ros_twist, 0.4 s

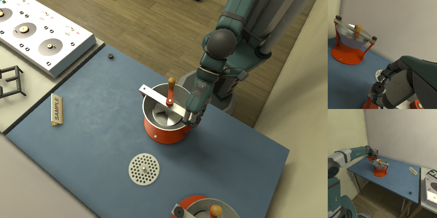R 568 316 192, 2 24 -97, 97 25 8, 33, tips 15 23 124, 21 70 125, 4 71 125. Camera 799 433 741, -26 -34 -90, -83 56 3

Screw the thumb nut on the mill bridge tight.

twist: {linear: {x: -0.003, y: 0.005, z: -0.002}, angular: {x: -0.96, y: -0.24, z: 1.27}}
gripper: {position: 0.032}
thumb: {thumb_x: 0.000, thumb_y: 0.000, thumb_z: 0.000}
index: {index_x: 0.000, index_y: 0.000, index_z: 0.000}
middle: {middle_x: 0.000, middle_y: 0.000, middle_z: 0.000}
